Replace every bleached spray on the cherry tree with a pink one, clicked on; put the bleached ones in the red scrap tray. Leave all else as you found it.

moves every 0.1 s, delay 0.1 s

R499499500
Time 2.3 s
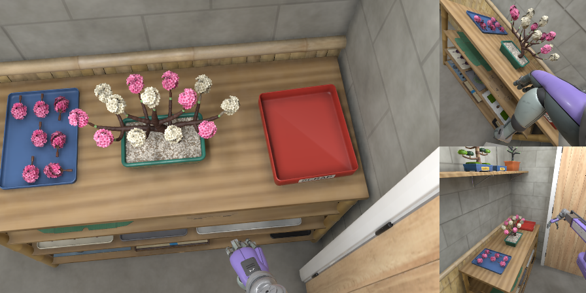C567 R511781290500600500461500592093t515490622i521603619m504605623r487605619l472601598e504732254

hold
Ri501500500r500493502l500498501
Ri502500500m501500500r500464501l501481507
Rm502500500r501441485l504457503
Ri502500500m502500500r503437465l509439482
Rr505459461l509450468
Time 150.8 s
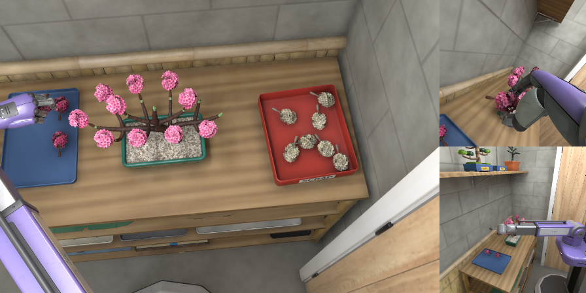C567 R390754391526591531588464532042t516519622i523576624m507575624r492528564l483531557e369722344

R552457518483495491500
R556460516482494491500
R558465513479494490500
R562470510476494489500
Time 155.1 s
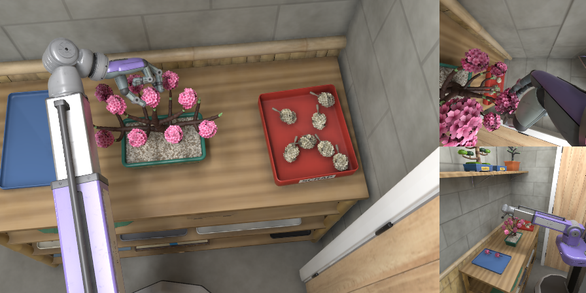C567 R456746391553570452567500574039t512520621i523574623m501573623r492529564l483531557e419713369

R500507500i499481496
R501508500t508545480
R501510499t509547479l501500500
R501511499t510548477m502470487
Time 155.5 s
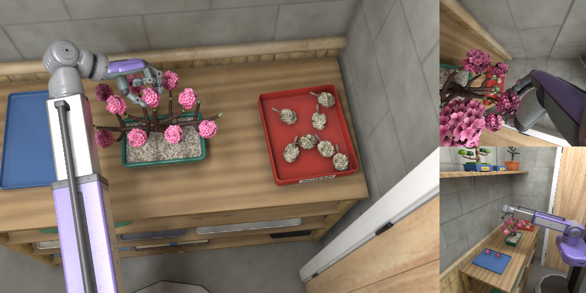C567 R456747392553570452567500574038t510520622i523573623m503572623r492529564l483531557e418714369

hold
hold
R501507500
R501504500
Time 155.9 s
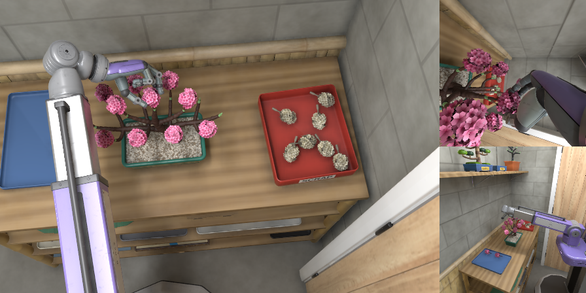C567 R456747391553570452568499574037t508521621i523574623m503572624r492529564l483531557e418714369

R501502500
R501500500
hold
hold
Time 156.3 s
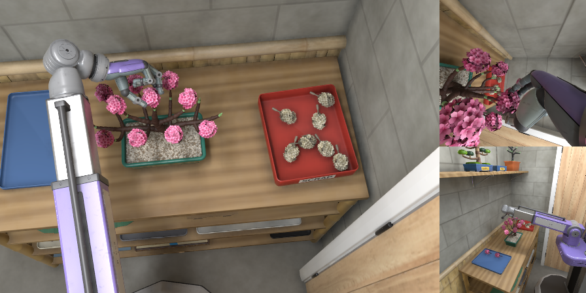C567 R456747391552570452568500574037t510521621i524574623m504572624r492529564l483531557e419714369

R500499500t509544480i498483497m501471488
R500498500t508539484i498486498m501474490
Rt507536487i498488498m501476491
Rt505533488i498489498m500477491
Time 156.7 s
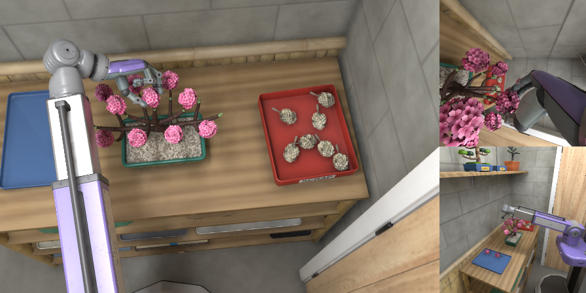C567 R456747391552570452568501574038t512520622i524575623m505573625r492529564l483531557e419713369

Rt504531489i498490498m500477491
Rt504530490i498491499m500478492
Rt504529491i498492499
Rt502515497i499496500m501489497r500500499
R500500501t500501500i500499500m501500500r500500499l500500499
Rt500499500i500501500m500501500r499500500l499500500
Rr499500500l500500501
R499499500i500501500m500500499r500500501l501500501
Rt501500500i500502500m500500499r501500500l501500500
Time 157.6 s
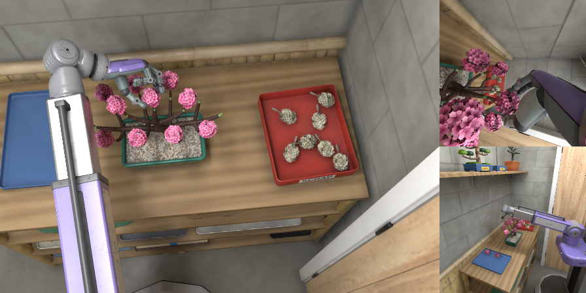C567 R456747391552570452567500574043t511517622i524576623m504575625r491529565l482531557e419713369

R499494501t501496499i500505500m500504499r500500501l501500501
R497487503t503494500i500508500m501509498r500501505l500499505
R491476506t503491500i500510500m502512498r499501506l500500509
R484466509501501500500t503492500i500511499m502510498l500499508
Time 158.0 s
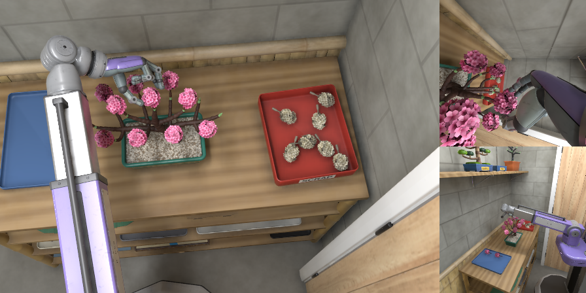C567 R455742393553570452567500574057t514512622i524584623m505584623r492530569l482530561e417709370

R470468510506503501500t501492500i500510499m501507499r500501503l500501507
R452480509513507503500t500496500r500501503l500501506
R440497507517509504500i500502500r500501503l500502505
R436510505518511505500i499499500r500501503l501501502
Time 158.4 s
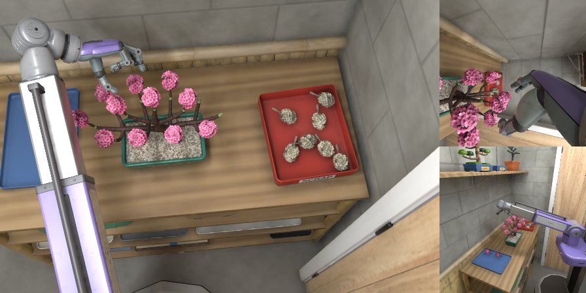C567 R437734397547578459573492568072t514505622i524593622m506590622r492531574l482531568e403701373

R437522503518511505500i499497500r500500502l501501502
R440529502517511505500i500497500r500500502l501501502
R443535501516511504500t501500500l500501502
R446540500515511503500
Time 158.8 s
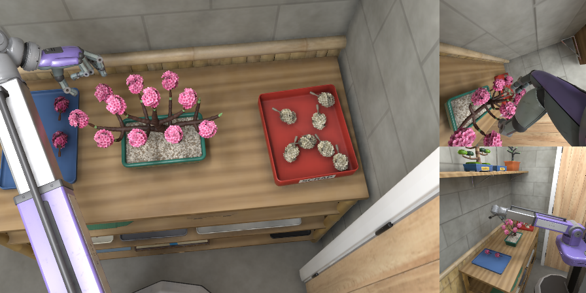C567 R412745399537589473583482553070t515505622i524590622m506591622r492531577l482532570e383709372

R448544499514510503500
R451547499514510503500
R455551498513510502500
R459554497513510502500
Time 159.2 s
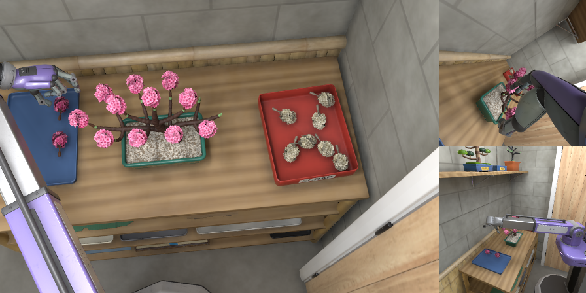C567 R392764399532594486590475536070t515505622i524589622m506591622r492531578l482532570e365726371

R462557495512509501500
R466559494512508501500
R472560495511508501500
R477560495510507501500
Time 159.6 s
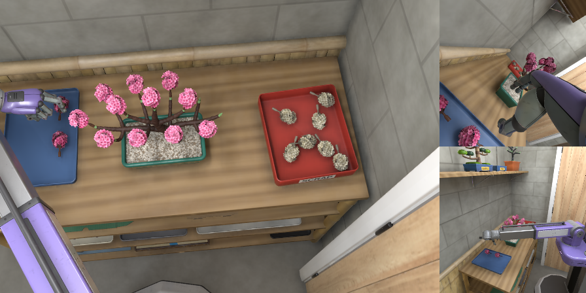C567 R377788398531595498593470521070t515505622i524589622m506591622r492531578l482532570e352747369

R484554495508506500500
R491543496505503500500
R497531498
R501518499
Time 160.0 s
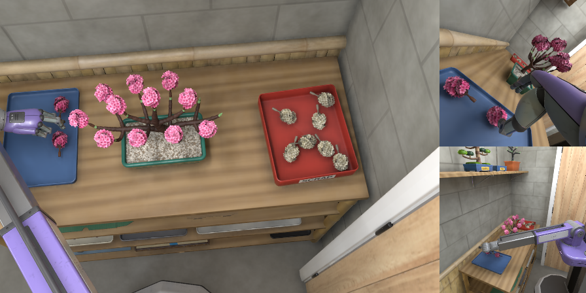C567 R372806397532595504594468514070t515505622i524589622m506591622r492531578l482532570e347762368

R502509500500500501500
R502502500
hold
hold
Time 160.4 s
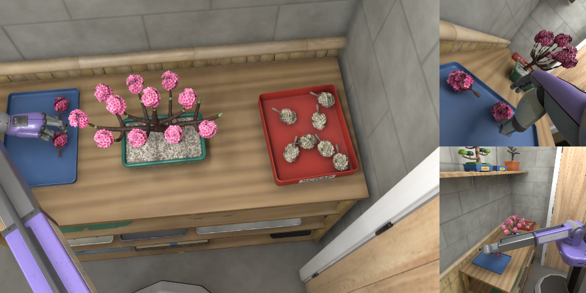C567 R373810397531595504594469513070t515505622i524589622m506591622r492531578l482532570e347767368

hold
hold
R503509499t500503500i500491500m500496500
R505519499500501500500t500504500i500490500m500494500
R506523499i500490500
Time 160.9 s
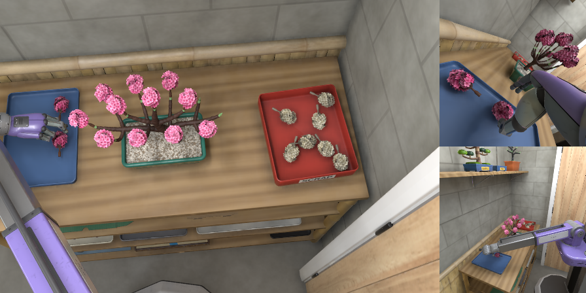C567 R373813397531595504594469513063t515507622i524583622m506588622r492531578l482532570e348770368

R505521500t500503500i500492500m500495500
R504515500t500503500i500494500m500495500
R503510500
Rt500504500i500496500m500495500
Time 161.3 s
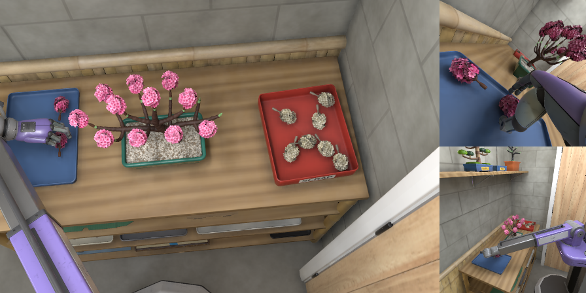C567 R375820397531595504594469513052t515511622i524575622m506582622r492531578l482532570e348776368

Rt500504500m500496500
Rt500504500m500496500
Rt500504500i500498500m500496500
Rt500499500i500502500m500496500
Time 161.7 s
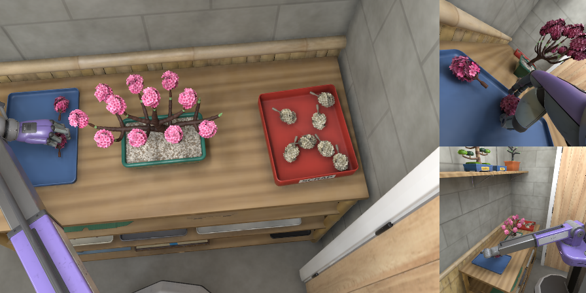C567 R375821397531595504594469513046t515514622i524573622m506577622r492531578l482532570e349776368

Rm500496500
Rm500496500
Ri500502500m500496500
Rm500496500
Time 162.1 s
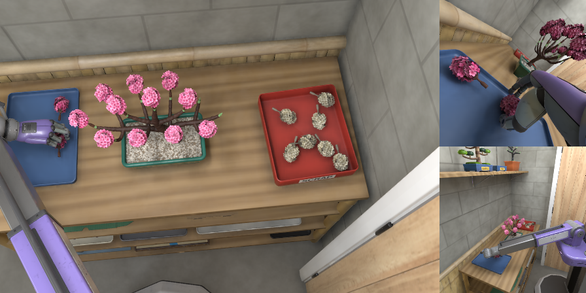C567 R375821397531595504594469513046t516513622i524575622m506573623r492531578l482532570e349776368

Rt500508499i499498500m500498499l501500500
R501496500t500516498i499494500m500495499r500499496l501499497
R501491500t501522495i499490499m500492497l502499496
R501486499t501518496m500489497r500499496
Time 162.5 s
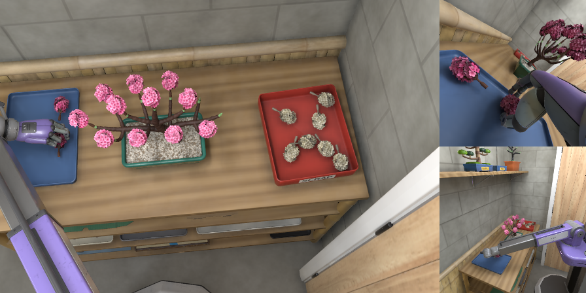C567 R375819397531595504594469513041t516517622i524574623m506573623r492531575l482532568e349775368

R500484499t501519496i499490499m500486496r500499496l502500496
R500488499t500518496r500499496l502499496
Rr500499496
Rr500499496l501499496
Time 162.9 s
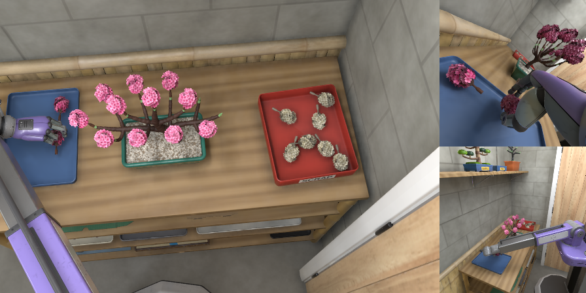C567 R374815397531595504594469513041t516517622i524573623m506573623r492529571l484530563e348771368

hold
Rr500499496l500500497
R496497501498498501500t501518496m499488496r500499496l500500498
R486494503493495501500t501517497i499492499r500499496l500500498
R475490505486489502500t500516497i499493499m500489497r500500496l500501498
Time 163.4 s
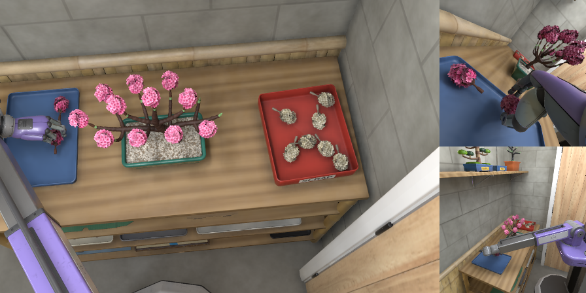C567 R373815397530595502594470515041t516517622i524573623m506572623r492528567l483530559e348771368

R468488508479483504500
R467487510476478506500
R471488512476474507500t500516497r499501498
R476490511476471507500l501500500
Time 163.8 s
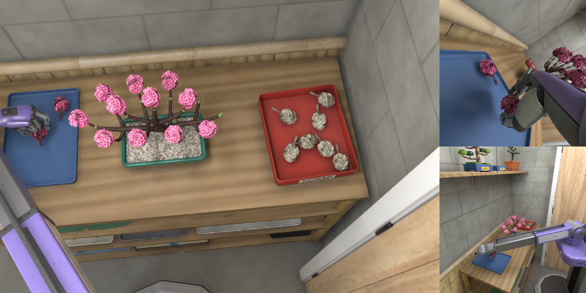C567 R359810400527594479586486549041t516517622i523573623m506572623r492529565l483531557e339762374

R481491511477469507500t500515497
R485492510479468507500
R488492509480467507500i500494499
R491493507481467507500
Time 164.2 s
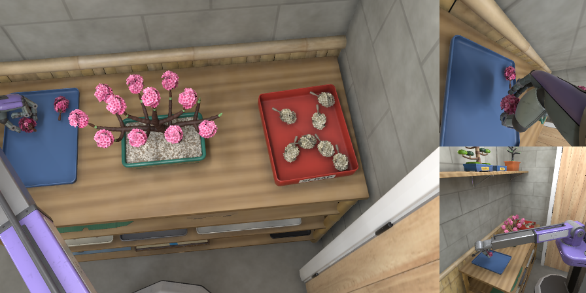C567 R352807404531589465561510578041t516516622i523572623m506572623r492529564l483531556e338757377

R493493506482466506500
R495493505483465505500
R497493505485465505500
R498494504485465504500
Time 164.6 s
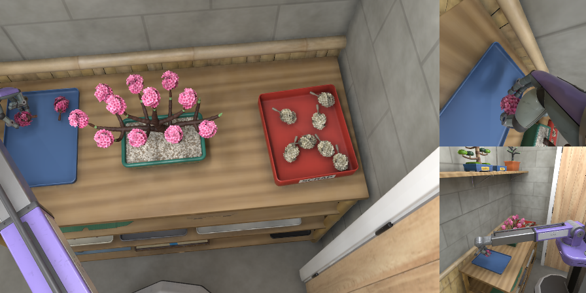C567 R350804406544581461512537592041t516516622i524572623m507572623r492529564l483531556e343750380

R499494503486464503500
R500494503487463503500
R503494502487464503500
R504494502488463502500
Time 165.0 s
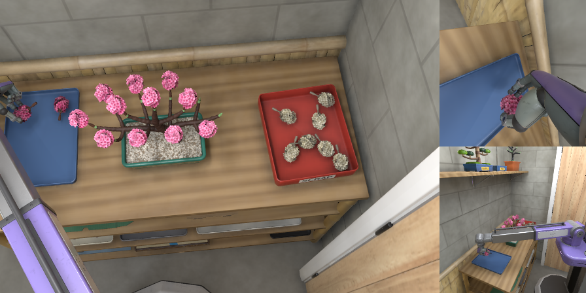C567 R350802408558576472467554578041t516516622i524572623m507572623r492529564l483531556e347747382

R505494501489463501500
R506495500489463501500
R507496500489463501500
R508497500490462501500
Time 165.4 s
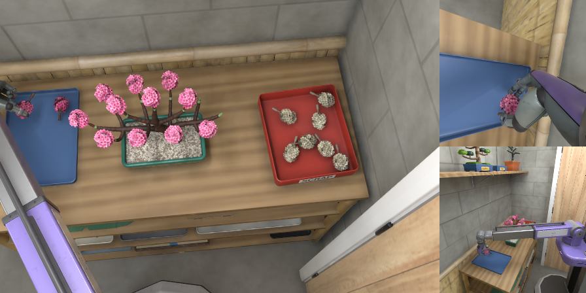C567 R352801409566574493434562542041t516516622i524572623m507572623r492529564l483531556e352744383

R509497499490462500500
R509497498490462500500
R510498498490463501500
R511499497490462501500t501515497i499494499
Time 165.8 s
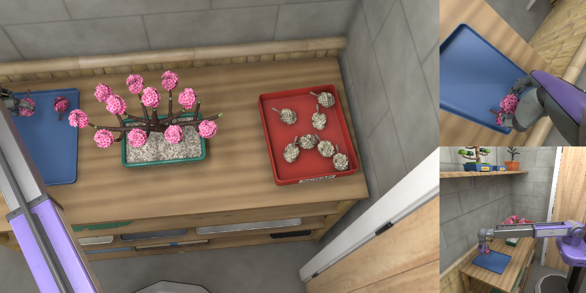C567 R355800410563576518424565495041t516516622i524572623m507572623r492529564l483531556e357743385

R512501496489462501500
R512501494489463502500
R513502493489463503500
R514503491489463503500
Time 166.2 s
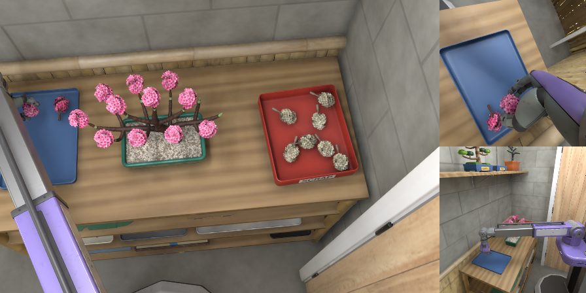C567 R358801408547581535437558449041t516516622i524572623m507572623r492529564l483531556e363743386

R514505489488463503500
R515506487487464504500
R517507486485464506500
R519510483485464506500
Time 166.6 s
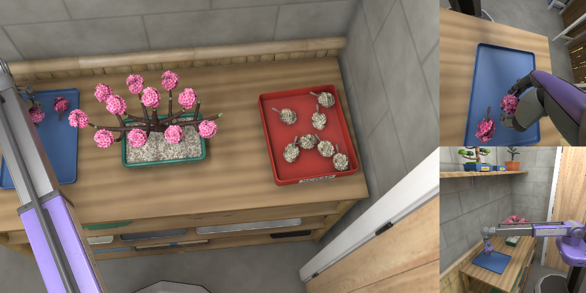C567 R363804404522590538469543415041t516516622i524572623m507572623r492529564l483531556e369746387

R520515481484465507500
R520521480485471506500
R518529482488479505500
R512529487492487503500
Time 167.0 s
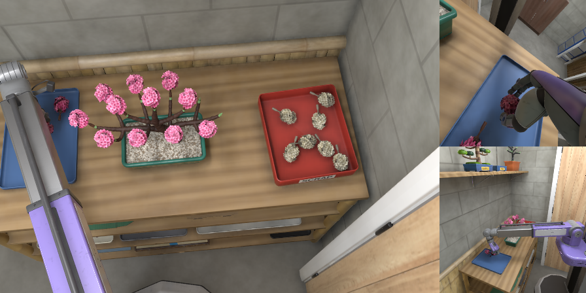C567 R370813396501597524504524403041t516516622i524572623m507572623r492529564l483531556e375755388

R507524493
R503514498
R501507499
hold
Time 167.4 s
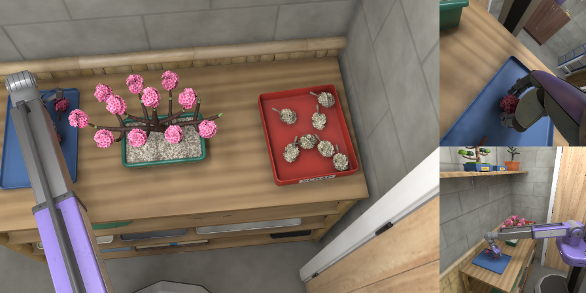C567 R371820394499598521509521403041t516516622i524572623m507572623r492529564l483531556e377762388

hold
Rt500512498i499496499m499492497r500500499
R501500500t500504500i500499500m500497500l500500501
Rt500499500i500501500m500501500r499500500l499500500
R501499500r499500500l501500500
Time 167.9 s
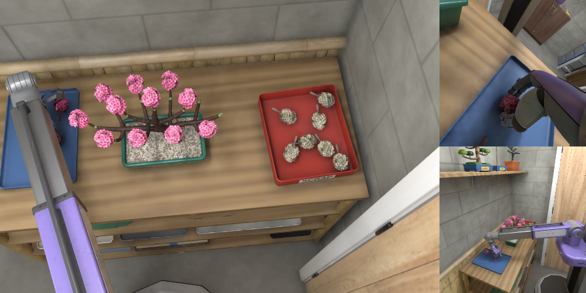C567 R371821394499598521509521403042t517515622i524573623m506572623r492529564l483531556e376762388

Rt500499500i500501500m500501500r500501500l501500500
Rt500499500i500501500m500501500r501500500l501500500
Rt500497500i500503500m500503500
R501497499t500494499i500508500m500509499r500500503l500500502
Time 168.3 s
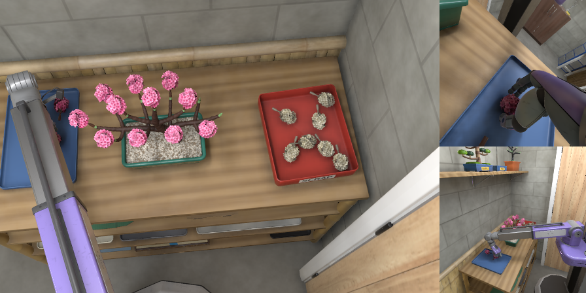C567 R371821394499598521509521403046t517514622i524575623m506575623r492529565l483531556e376762388

R501489498t499492500i500511501m500512500r499499506l500501506
R499479497t499491500i500513500m500513500r499501510l500501510
R492468494503504502500t499495500l500500506
R484465491506509505500t499498500r500502505l500499506
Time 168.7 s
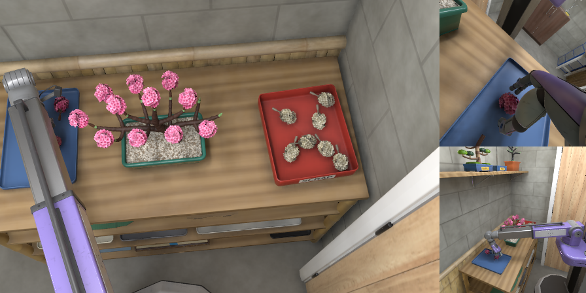C567 R370814393498598522507522403069t516504622i524588623m506588623r492529574l483531564e376756386

R479471488510518511500t500501500r500501503l500500505
R478483487513526515500t500501500r500501503l500501506
R481491487512531518500l500502504
R485495487510532519500l500501502
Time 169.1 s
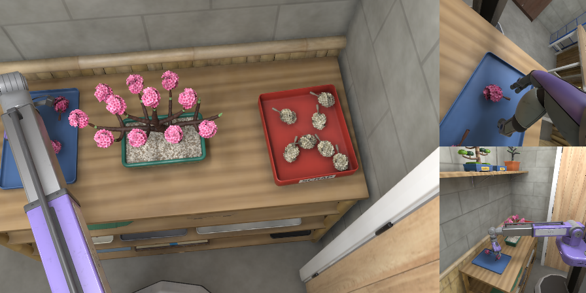C567 R361805389492592539472535411070t515505622i524590623m506590623r492531578l482532570e381747373

R489496487506533520500l500501501
R492496486504533520500
R495496487501533521500
R498495488498533521500
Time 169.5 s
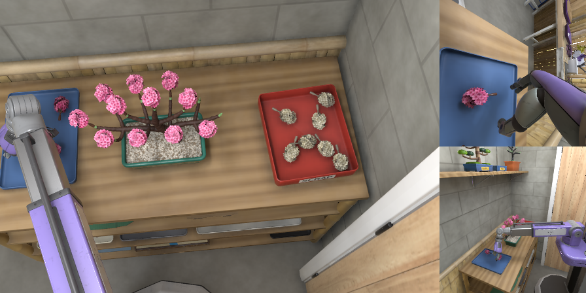C567 R357804384488587549428526436070t515505622i524590623m506590623r492531578l482532570e391749358

R501495489495533521500
R503495490493532521500
R506496491491532521500
R508495493489531521500
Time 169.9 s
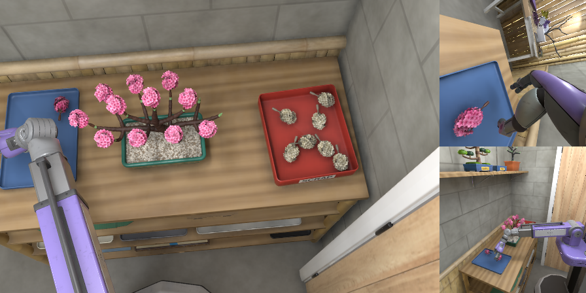C567 R357802380485587547404498473070t515505622i524590623m506590623r492531578l482532570e401753345

R510496494488530521500
R512496496486529521500
R514498497485528521500
R514498499484527521500
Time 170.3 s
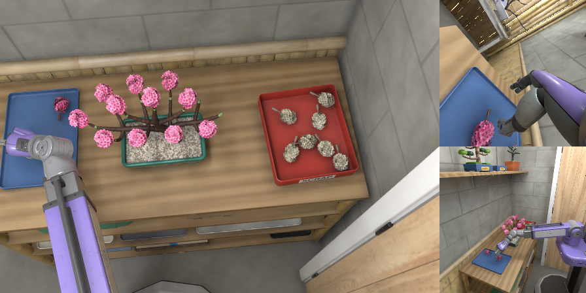C567 R361801378477590537406469517070t515505622i524590623m506590623r492531578l482532570e409758336

R516499502483526522500
R517499504482525523500
R517501506482524523500
R518502508481524523500
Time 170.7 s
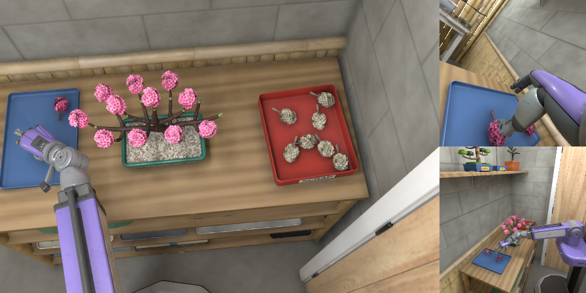C567 R366800379462588527428453552070t515505622i524590623m506590623r492531578l482532570e414762332

R519504511481523523500
R520505515481522524500
R520508519481521524500
R520511523482519523500
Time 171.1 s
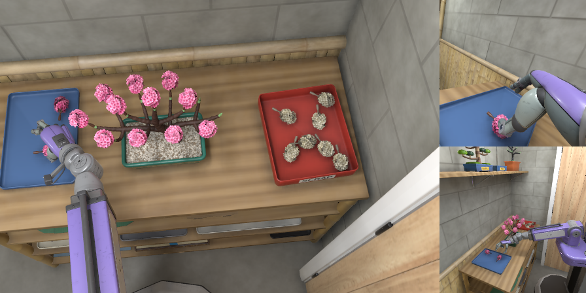C567 R373802385438576519470455585070t515505622i524590623m506590623r492531578l482532570e422770331

R516517523487514518500
R510521521491509512500
R503518513496505506500
R499512506
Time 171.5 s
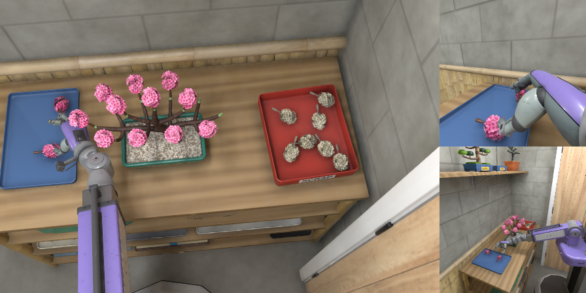C567 R377809392428567518490464593070t515505622i524590623m506590623r492531578l482532570e424777335

hold
hold
R500499499
hold
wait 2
